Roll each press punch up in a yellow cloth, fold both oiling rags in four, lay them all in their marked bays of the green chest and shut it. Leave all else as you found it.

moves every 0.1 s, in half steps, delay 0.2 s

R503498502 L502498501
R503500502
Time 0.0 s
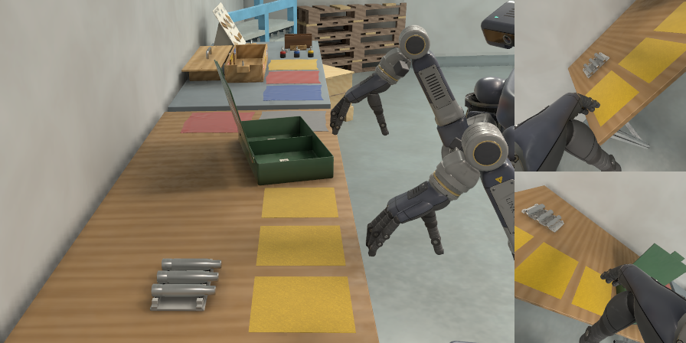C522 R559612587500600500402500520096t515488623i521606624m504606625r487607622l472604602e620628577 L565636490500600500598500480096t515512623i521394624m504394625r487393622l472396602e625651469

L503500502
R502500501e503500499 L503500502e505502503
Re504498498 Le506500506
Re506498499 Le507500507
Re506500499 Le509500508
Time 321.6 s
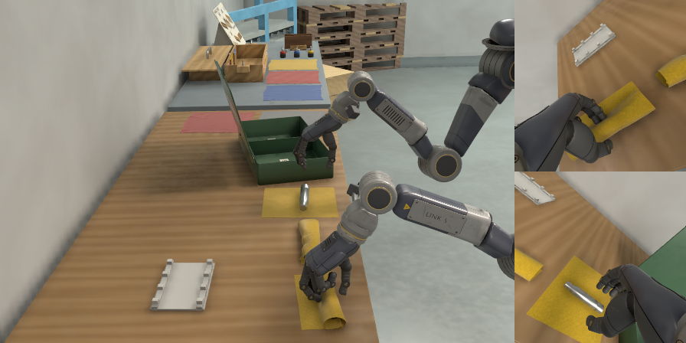C522 R536645617500600500400500506050t515514624i521579626m504579625r488580622l472581609e618647616 L531668501514599501599486504036t515478624i524428626m506428625r490460566l478461560e621640486

L483490501
L483492501
L483494501
L483494501
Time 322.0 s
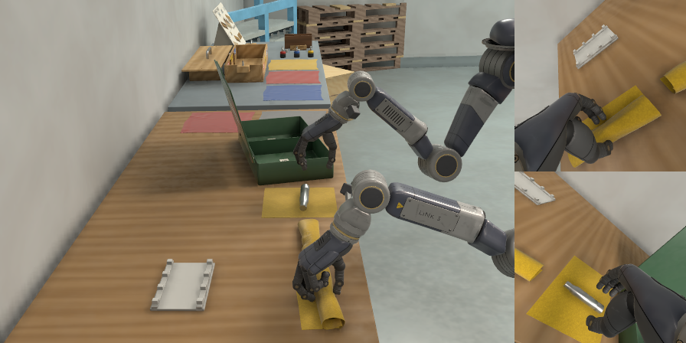C522 R536645617500600500400500506050t515514624i521579626m504579625r488580622l472581609e618647616 L526666501514599501599486504036t515479624i524428626m506428625r490460566l478461560e617638486

L483494501
L483494501
L483496501
L483498501
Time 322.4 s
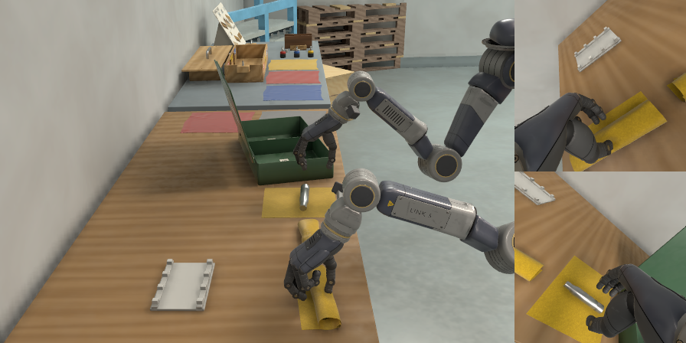C522 R536645617500600500400500506050t515514624i521579626m504579625r488580622l472581609e618647616 L523665500514599501599486504036t515479624i524428626m506428625r490460566l478461560e614635486

L483498501
L484500502t500498500
L487500501e489488498
L490500501t500496500
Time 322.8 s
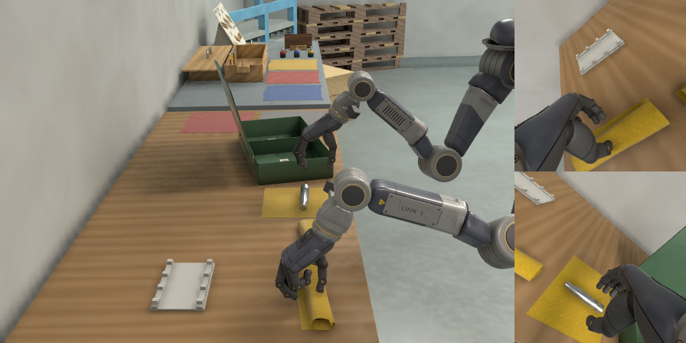C522 R536645617500600500400500506050t515514624i521579626m504579625r488580622l472581609e618647616 L519665500514599501599486504038t515481624i524428626m506428625r490460566l478461560e610633487

L493500500
L496502499t500494499
L497504501
Lt500495500
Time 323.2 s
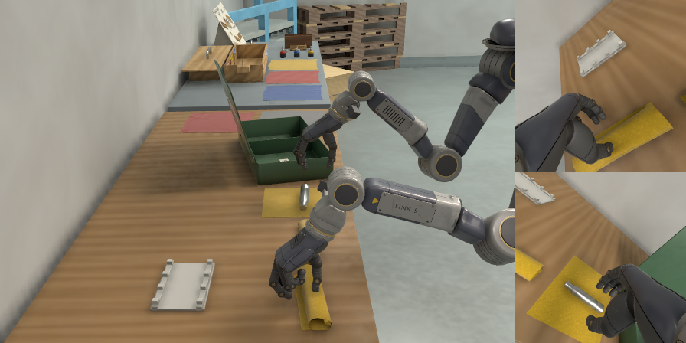C522 R536645617500600500400500506050t515514624i521579626m504579625r488580622l472581609e618647616 L516664500514599501599486504038t515481625i524428626m506428625r490460566l478461560e609631487

L502504501
Lt501498500
Lt501498500
hold
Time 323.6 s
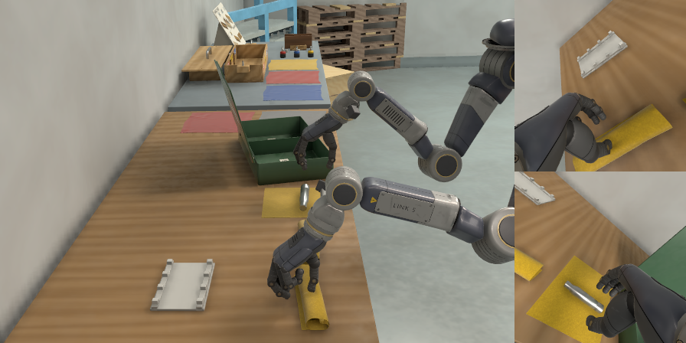C522 R536645617500600500400500506050t515514624i521579626m504579625r488580622l472581609e618647616 L516664500514599501599486504035t514477624i524428626m506428625r490460566l478461560e608631487

L504502501
L506500502t501499500
L508496503
L509492504500502500500t501500500
L515492503t501501500
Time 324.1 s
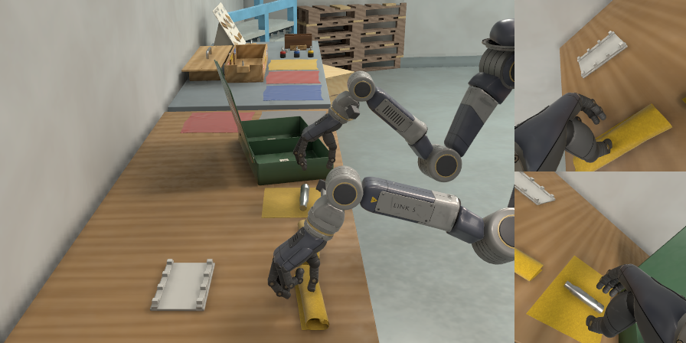C522 R536645617500600500400500506050t515514624i521579626m504579625r488580622l472581609e618647616 L516664500514599501599486504034t515477624i524428626m506428625r490460566l478461560e609631487

L518492502499502502500t500502500
L521496502
L521502502
L513508502
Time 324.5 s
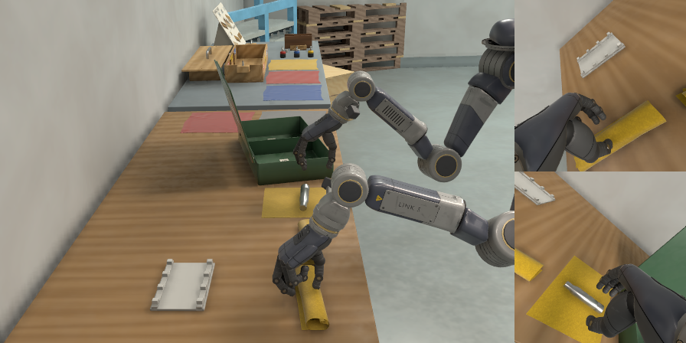C522 R536645617500600500400500506050t515514624i521579626m504579625r488580622l472581609e618647616 L519663501513599500599487502035t516478624i524428626m506428625r490460566l478461560e611633486

L504512501
L496510502
L489504502
L483498501
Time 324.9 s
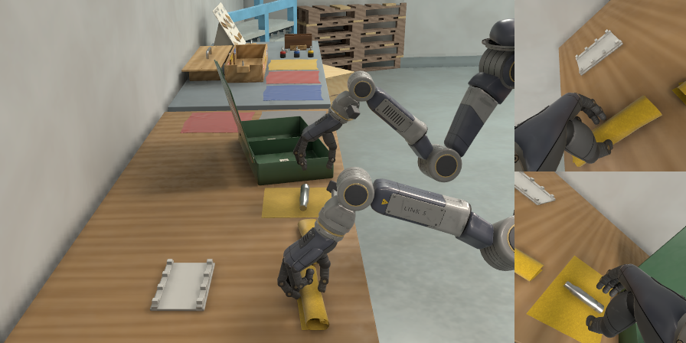C522 R536645617500600500400500506050t515514624i521579626m504579625r488580622l472581609e618647616 L520665500514599500599486502036t515479624i524428626m506428625r490460566l478461560e612634486

L483498501
L482496502
L483496501
L483500501t500498500
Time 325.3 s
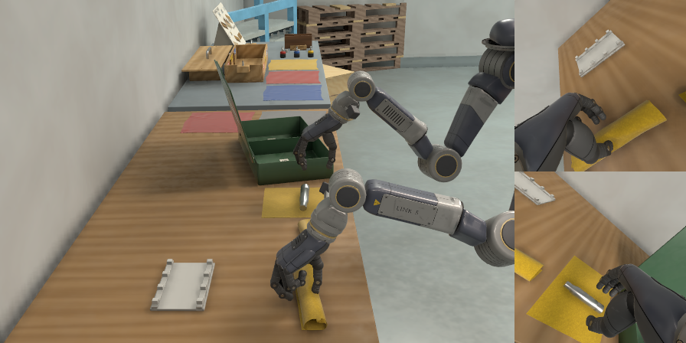C522 R536645617500600500400500506050t515514624i521579626m504579625r488580622l472581609e618647616 L516665500514599500599486502038t515480624i524428626m506428625r490460566l478461560e609632487

L483498501500500500500
L486494500t500496500
L490492501
L497486501
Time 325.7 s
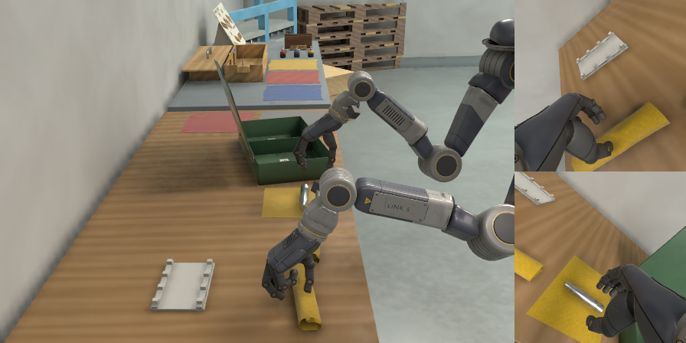C522 R536645617500600500400500506050t515514624i521579626m504579625r488580622l472581609e618647616 L512664500514599500599486502037t515480624i524428626m506428625r490460566l478461560e606629488

L502484501
L503486502
L503488502t500501500
L502490501
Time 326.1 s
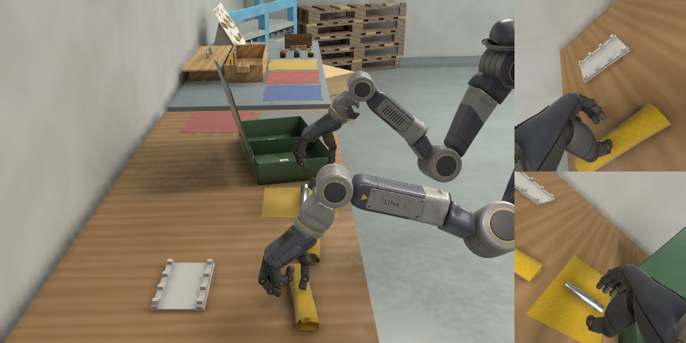C522 R536645617500600500400500506050t515514624i521579626m504579625r488580622l472581609e618647616 L511662500514599500599486502035t515478624i524428626m506428625r490460566l478461560e605628488

L502492501
hold
hold
hold
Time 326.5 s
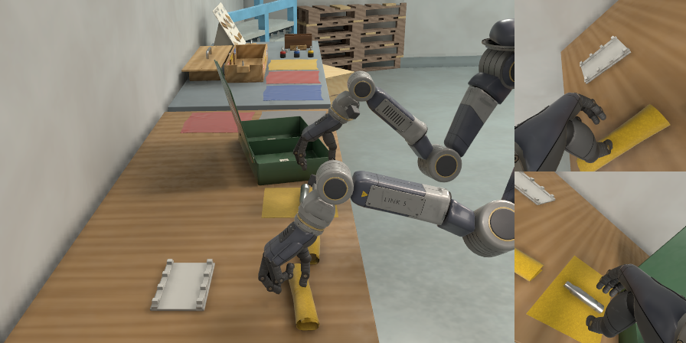C522 R536645617500600500400500506050t515514624i521579626m504579625r488580622l472581609e618647616 L511661500514599500599486502036t515479624i524428626m506428625r490460566l478461560e605627488

Rt500499500i500501500
Rt500494501i500508501m500504500r500494498l500499500
Rt500484501i501514501m501513501r500477488l503484498
Rt500478499i502521499m502521500r501465469l506463483
Rt500481497i502518497m502521499r502469456l506460460
Rm501514499r502486460l504478456
Rt500495499r501497477l500495471
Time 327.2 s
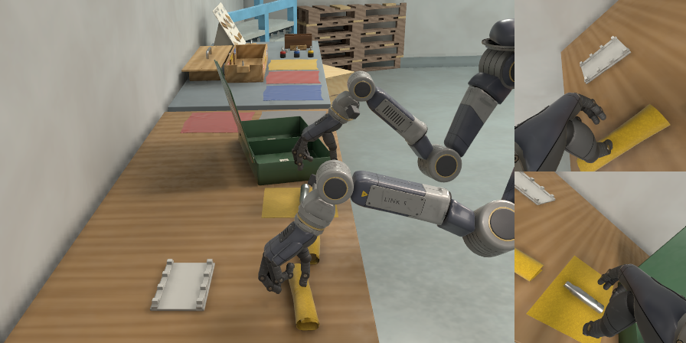C522 R536645617500600500400500506087t515496625i523599626m505596626r489548598l477551599e618647616 L511661500514599500599486502036t515479624i524428626m506428625r490460566l478461560e605627488

Rl500501491
Rl501500498
R502500501501500503500t500514502i500488502m500493500r500500499l501501498
R501504503500500507500t500512502i500483502m500488500l500501498
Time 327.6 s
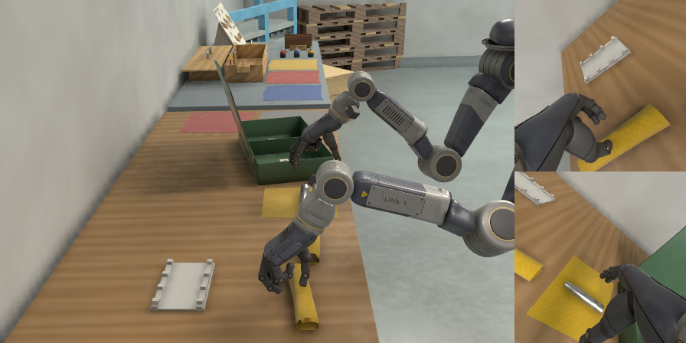C522 R536645617500600500400500506096t515488623i523606624m506606625r490540567l479538562e618647616 L511661500514599500599486502036t515479624i524428626m506428625r490460566l478461560e605627488

R499510504501500510500t500512501i500486501m500488500
R497514505502500516500t500509500i500490500m500488500
R494518506500500522500t500508500i500490500m500488500
R492524504501500527500t500509500i500492500m501488500
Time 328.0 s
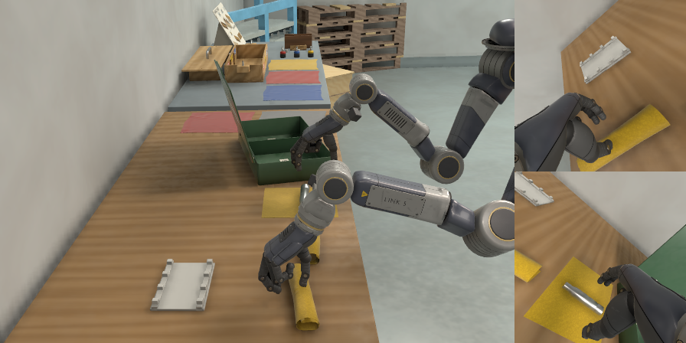C522 R535647617495600500400495506075t515502625i523589626m506594625r490540566l479539560e622650617 L511661500514599500599486502036t515479624i524428626m506428625r490460566l478461560e605627488

R491528506502500530500t500508500i500496500m501495500
R491528506502500530500t500498500i501500500m500499500
R493528507503500531500t500504499i500495499m500496499r500500499l500500499
R494528506503500531500t500500499i500499500m500497500r500501500
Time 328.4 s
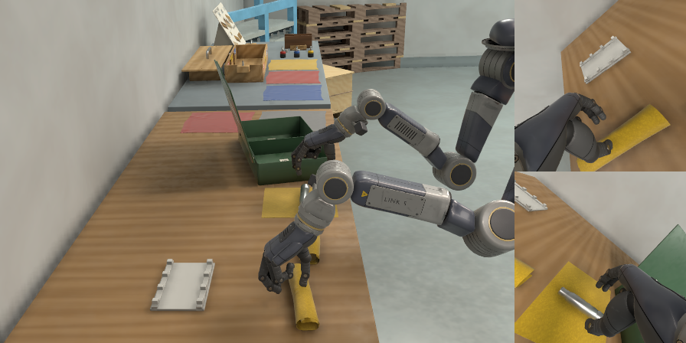C522 R532652618475597501403475506055t515512625i523580626m507582625r490540566l479539560e634657621 L511661500514599500599486502036t515479624i524428626m506428625r490460566l478461560e605627488

R495526504501498527500t500503499r500500501
R495526504499498519500t500502500r500500501l501500500
R498528503499500509500t500502500
R501526503
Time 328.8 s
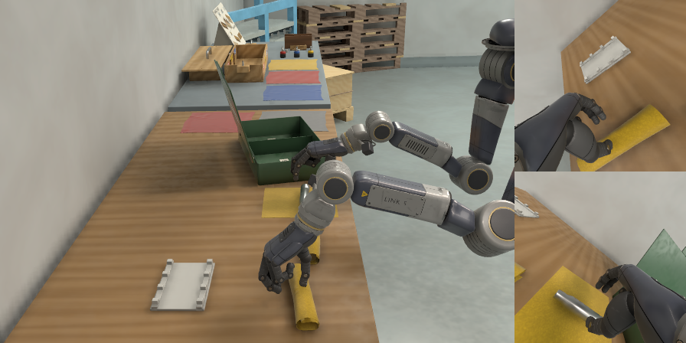C522 R529658619455589503411455505052t515513624i524579626m507579625r490540566l478539559e645660625 L511661500514599500599486502036t515479624i524428626m506428625r490460566l478461560e605627488

R501522503
R501516503
R502510501
hold
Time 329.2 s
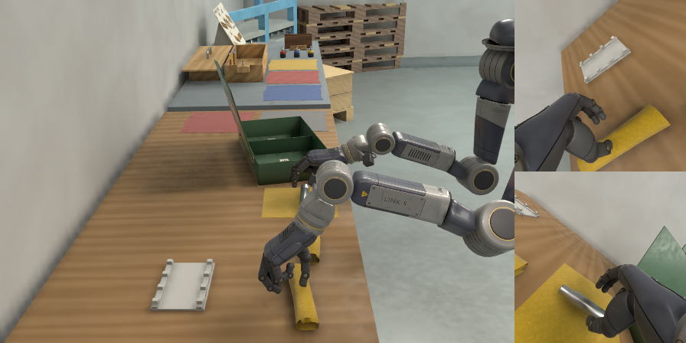C522 R529664619453588502412453505050t515514624i524579626m507579625r490540566l479539559e647661626 L511661500514599500599486502036t515479624i524428626m506428625r490460566l478461560e605627488

R502500501502500501500
hold
hold
R503500502
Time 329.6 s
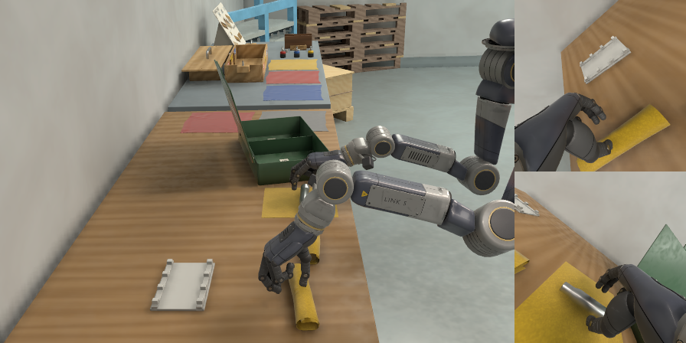C522 R529664619453588503412453505050t515514624i524579626m507579625r490540566l479539559e648661626 L511661500514599500599486502036t515479624i524428626m506428625r490460566l478461560e605627488

R503502502
R502504501
R502506501
R502506501
R502506501
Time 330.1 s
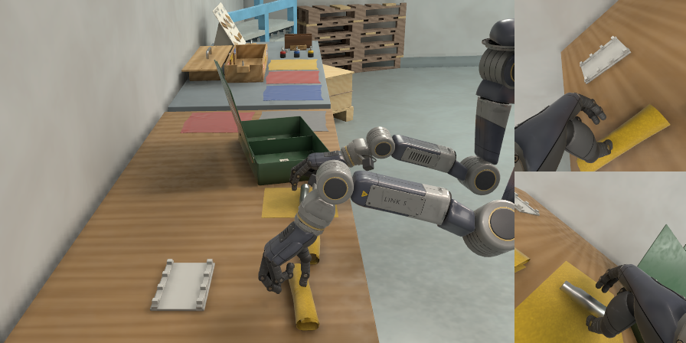C522 R529666619453588503412453505050t515514624i524579626m507579625r490540566l479539559e648661626 L511661500514599500599486502036t515479624i524428626m506428625r490460566l478461560e605627488

hold
R502506501
Rt500498501
R501508503
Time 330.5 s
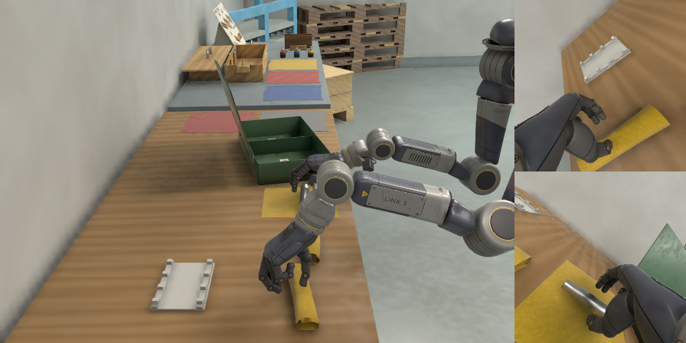C522 R529666619453588503412453505049t515516624i524579626m507579625r490540566l479539559e648661626 L512661500514599500599486502036t515479624i524428626m506428625r490460566l478461560e605627488

hold
R501508503t500496500
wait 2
R503508502t500495501
R508508503
R511508502
R513506502t500492500
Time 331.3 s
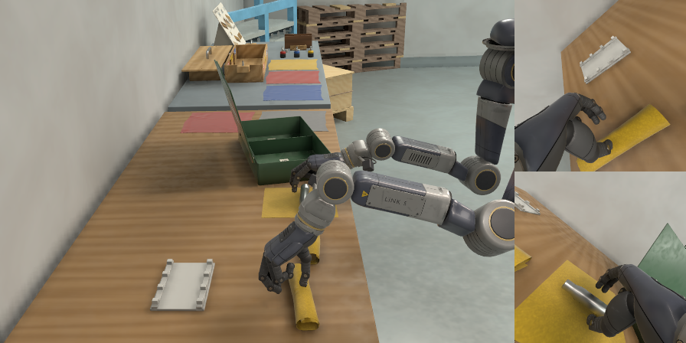C522 R529666619453588503412453505047t515517624i524579626m507579625r490540566l479539559e649661626 L511661500514599500599486502036t515479624i524428626m506428625r490460566l478461560e604627488

R519506501t500490500
R522506500t500489500
R522504500t500488500
R520506499t499487500
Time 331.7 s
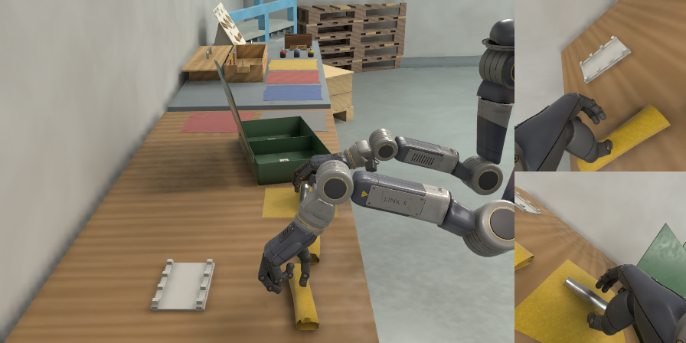C522 R531666619453588503412453505046t515519624i524579626m507579625r490540566l479539559e652662627 L511661500514599500599486502036t515479624i524428626m506428625r490460566l478461560e604627488

R519506501
R517506499t499488500
R514506500t499487500
R512508501
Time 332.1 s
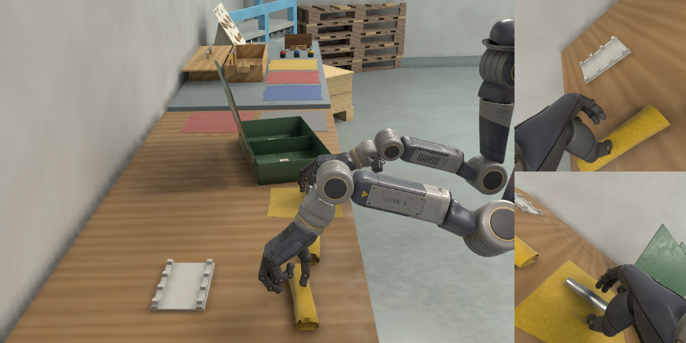C522 R535666619453588503412452505048t515517624i524579626m507579625r490540566l479539559e655662628 L511661500514599500599486502036t515479624i524428626m506428625r490460566l478461560e605627488

R509508501t500487500
hold
hold
R509508501t500487500
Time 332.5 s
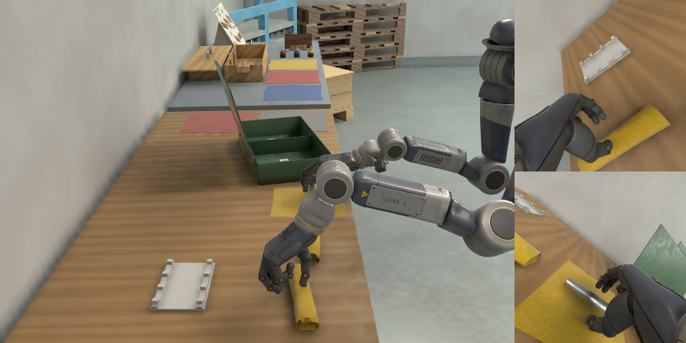C522 R536666618452588503412452505049t515516624i524579626m507579625r490540566l479539559e656662629 L511661500514599500599486502036t515479624i524428626m506428625r490460566l478461560e604627488

R513508502t500486500
R518508502
R521508502
R522508500t500486500
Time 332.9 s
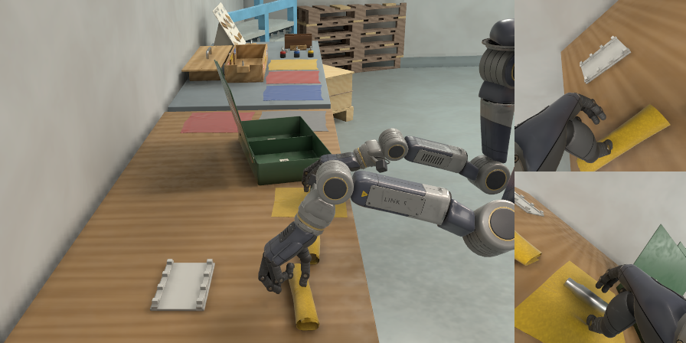C522 R537666618452588503412452505049t515515624i524579626m507579625r490540566l479539559e657662629 L511661500514599500599486502036t515479624i524428626m506428625r490460566l478461560e605627488

R524508499
R524508499
R524510499
R522510500
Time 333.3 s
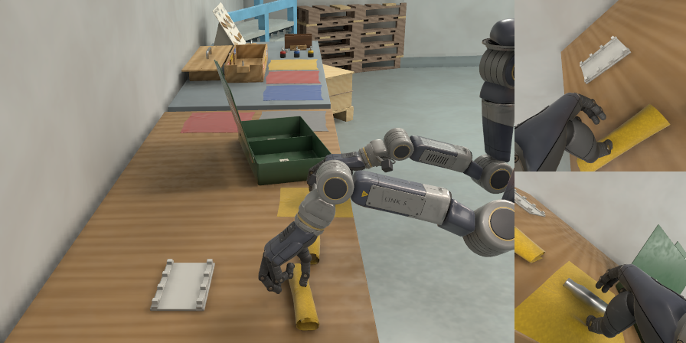C522 R542666618452588503412452505050t515514624i524579626m507579625r490540566l479539559e661662631 L511661500514599500599486502036t515479624i524428626m506428625r490460566l478461560e604627488

R519510501
R516510501t499486500
R514510500
R512510501
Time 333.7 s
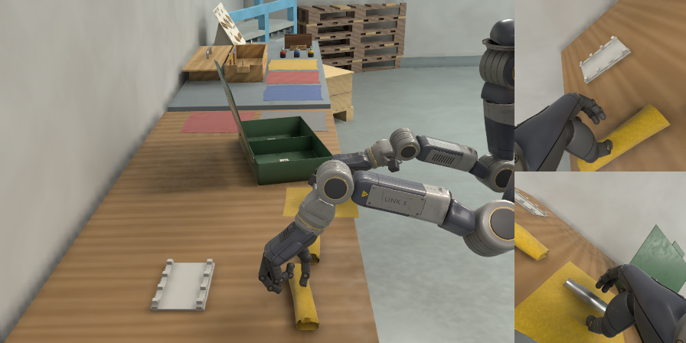C522 R545666618452588503412452505050t515514624i524579626m507579625r490540566l479539559e664662633 L511661500514599500599486502036t515479624i524428626m506428625r490460566l478461560e604627488

R509510501
hold
R506510502
hold
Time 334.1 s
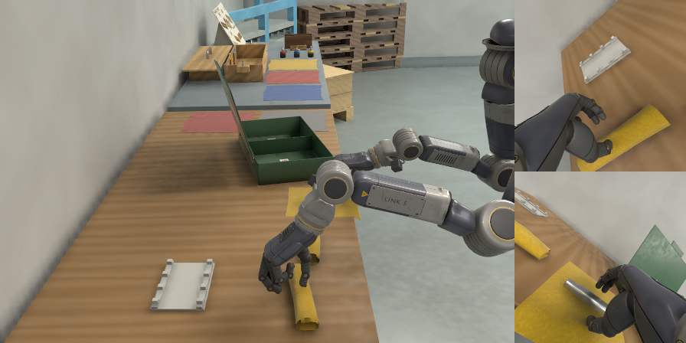C522 R546666618452588503412452505050t515515624i524579626m507579625r490540566l479539559e665662633 L511661500514599500599486502036t515479624i524428626m506428625r490460566l478461560e604627488

hold
R504504501500500500500t500494501i500498500m500498500
R506496502t500502500i500497499m500497499r500500499
R506486502501500503500t501513498i500493499m500493498r500500497l500500498
R509476501500500507500t502523495i499489498m499489497
R523478498499500512500t500499500i500501500m500501501r500500501l500500501
